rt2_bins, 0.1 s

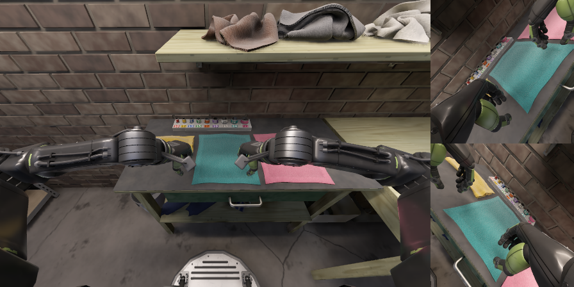R 392 -109 871, -2 1 -100, 94 33 -1, 27, tips 15 26 124, 21 68 125, 4 68 125, -12 69 121, -28 71 109. L 393 104 872, 0 2 -100, -94 35 0, 28, tips 15 -25 125, 21 -68 125, 4 -68 125, -13 -69 121, -28 -70 109. Base. Head 0 45. Camera 103 -3 1279, 71 0 -71, 0 -100 0

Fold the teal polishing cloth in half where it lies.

0 128 128 128 128 128 128 181 128 128 128 128 128 128 128 128 128 128 128 128 128 128 128 128 128 128 128 128 128 181 128 128 128 128 128 128 128 128 128 128 128 128 128 128 128 128 116 128 128 128
